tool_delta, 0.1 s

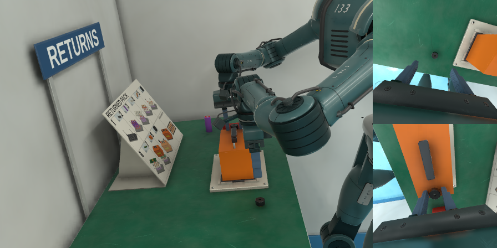R 87 462 1212, 0 100 0, -100 0 7, 33. L 112 470 926, 0 100 1, 12 -1 99, 80. Base. Camera 593, -5 34 94, 99 15 0

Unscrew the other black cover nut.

R500500500500500500484 L500500500
